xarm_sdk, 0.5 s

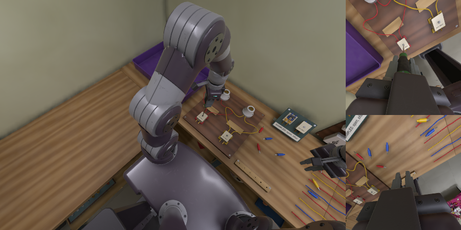R 426 -254 172, 0 0 -100, -45 -89 0, 14. L 380 204 177, 0 0 -100, -69 -72 0, 31. Base. Camera -12 46 749, 34 34 -88, 71 -70 0
right.set_servo_cartesian([425.7, -254.1, 171.9, 179.9, -0.3, -26.6])
right.set_gripper_position(127)
left.set_servo_cartesian([380.5, 203.9, 177.2, 179.8, 0.1, -43.9])
left.set_gripper_position(277)
base.move(0.0, 0.0, 0.0)

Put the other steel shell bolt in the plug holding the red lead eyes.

right.set_servo_cartesian([425.8, -254.2, 171.8, 179.9, -0.3, -26.6])
left.set_servo_cartesian([380.9, 201.7, 177.3, 180.3, -0.1, 22.1])
left.set_gripper_position(187)
